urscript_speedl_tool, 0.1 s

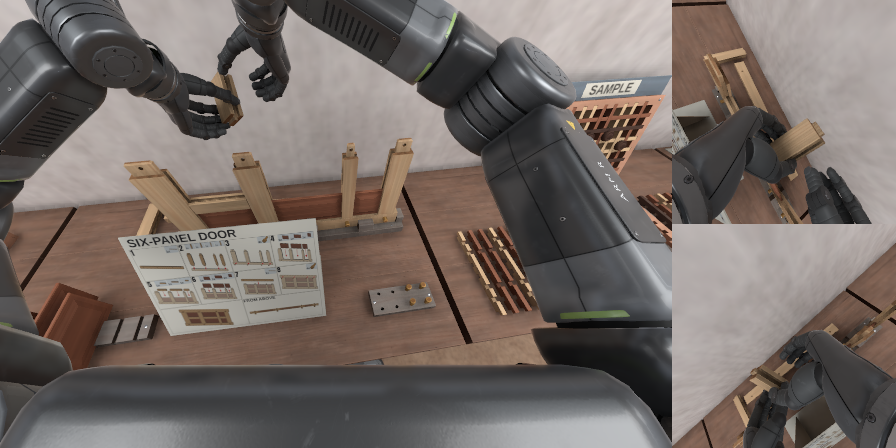R -174 178 462, -79 58 20, 55 53 65, 48, tips 15 15 124, 21 79 125, 4 79 125, -12 79 121, -28 81 109. L -217 230 445, 57 52 64, 78 -59 -22, 31, tips 14 -24 124, 21 -69 125, 4 -70 125, -13 -69 122, -27 -68 109. Base. Head 0 55. Camera 672, 0 82 57, 100 0 0

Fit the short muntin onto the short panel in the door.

speedl(in_tool([0.007, -0.009, 0.051, -0.12, -0.22, 0.22]), a=5) # right
rq_move(127) # right
set_thumb([0.000, 0.000, 0.000]) # right
set_index([0.000, 0.000, 0.000]) # right
set_middle([0.000, 0.000, 0.000]) # right
set_ring([0.000, 0.000, 0.000]) # right
set_little([0.000, 0.000, 0.000]) # right
speedl(in_tool([0.000, 0.000, 0.000, 0.00, 0.00, 0.00]), a=5) # left
rq_move(212) # left
set_thumb([-0.008, 0.010, 0.010]) # left
set_index([0.000, 0.000, 0.000]) # left
set_middle([-0.004, -0.013, 0.009]) # left
set_ring([0.006, 0.017, -0.009]) # left
set_little([0.000, 0.000, 0.000]) # left
set_base([0.000, 0.000, 0.00])
set_head([0.00, 0.00])
